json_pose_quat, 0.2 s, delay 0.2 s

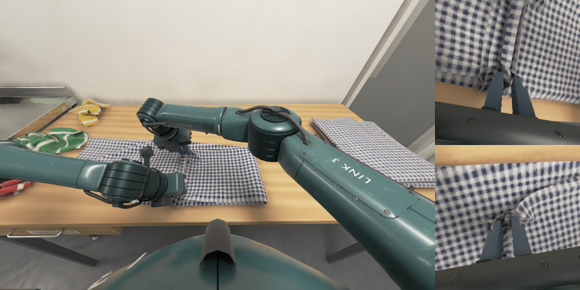R 508 122 875, 24 -23 -94, 1 -97 24, 14. L 351 116 874, 43 -21 -88, 2 -97 24, 14. Base. Head 0 43. Camera 112 0 1281, 73 0 -68, 0 -100 0
{"right": {"position": [0.508, 0.122, 0.875], "rotation": [0.119, 0.986, 0.019, 0.119], "gripper": 0.014}, "left": {"position": [0.351, 0.116, 0.874], "rotation": [0.117, 0.968, 0.038, 0.217], "gripper": 0.014}, "base": [0.000, 0.000, 0.000], "head": [0.001, 0.752]}

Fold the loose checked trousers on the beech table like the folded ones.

{"right": {"position": [0.507, 0.134, 0.875], "gripper": 0.036}, "left": {"position": [0.351, 0.128, 0.874], "rotation": [0.118, 0.968, 0.036, 0.217], "gripper": 0.036}}
